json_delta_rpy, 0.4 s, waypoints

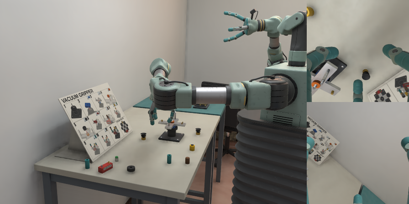R 424 -218 560, 82 57 -7, 58 -81 12, 142, tips 0 -82 147, 71 41 147, -71 41 147. L 529 221 142, 0 0 -100, -2 100 0, 77, tips 0 52 147, 37 -22 147, -39 -22 147. Base. Camera -241 1242 538, 60 -76 -24, -78 -62 1

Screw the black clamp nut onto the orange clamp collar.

{"right": {"position": {"x": 0.1, "y": 0.1, "z": 1.1}, "rotation": {"roll": 0.0, "pitch": -0.2, "yaw": 0.0}}, "left": {"position": {"x": -23.1, "y": 109.4, "z": -30.0}, "rotation": {"roll": 0.4, "pitch": 0.1, "yaw": 7.9}, "grip": 0.36, "thumb": {"thumb_x": 0.0, "thumb_y": -17.1, "thumb_z": 0.0}, "index": {"index_x": -10.1, "index_y": 6.5, "index_z": 0.1}, "middle": {"middle_x": 10.9, "middle_y": 6.4, "middle_z": 0.1}}, "base": {"forward": -0.1, "left": -0.1, "turn_left": 0.0}}
